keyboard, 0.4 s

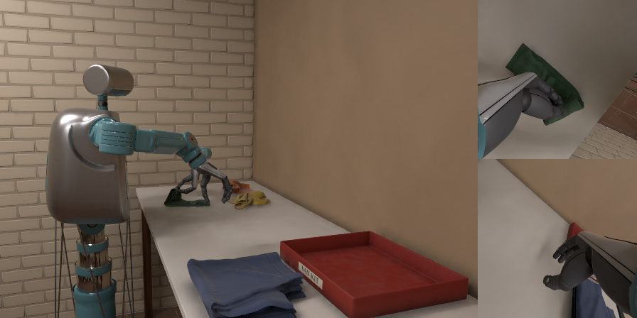R -80 336 1370, 1 100 0, 99 0 17, 42, tips 16 19 124, 21 75 125, 4 75 125. L -302 438 1990, -90 44 -1, -44 -90 0, 0, tips 14 -40 125, 20 -54 126, 4 -52 124. Base. Camera 520, 0 14 99, 100 -1 0

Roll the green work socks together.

L> d19 f20 w1 q10 j7
